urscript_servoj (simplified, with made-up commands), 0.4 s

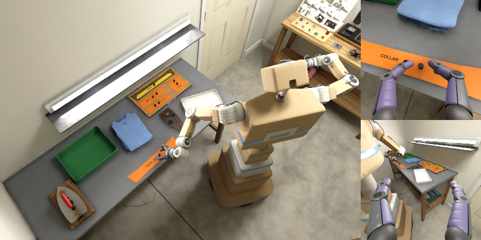R joints 36 72 -29 94 -58 59 132, 368 -282 332, 9 98 -17, 99 -10 -4, 126, tips 0 -74 146, 0 74 147. L joints 46 24 138 106 8 -92 -22, 79 682 43, 46 54 -71, 76 -64 0, 31, tips 0 24 146, 0 -23 146. Torso joints 539. Base. Camera -657 705 1684, 50 -12 -86, -23 -97 0
right: servoj([0.6297, 1.2510, -0.5000, 1.6353, -1.0159, 1.0244, 2.3087])
right: rq_move(0)
right: set_thumb([0.000, -0.074, 0.146])
right: set_index([0.000, 0.074, 0.147])
left: servoj([0.7964, 0.4152, 2.3998, 1.8415, 0.1454, -1.6018, -0.3753])
left: rq_move(193)
left: set_thumb([0.000, 0.024, 0.146])
left: set_index([0.000, -0.023, 0.146])
set_torso([0.539])
set_base([0.000, 0.000, 0.0000])

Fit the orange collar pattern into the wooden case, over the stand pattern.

left: servoj([0.7969, 0.4401, 2.4660, 1.7774, 0.1283, -1.5502, -0.4284])
left: rq_move(216)
left: set_thumb([0.000, 0.018, 0.146])
left: set_index([0.000, -0.017, 0.146])
set_base([0.000, 0.000, 0.0004])
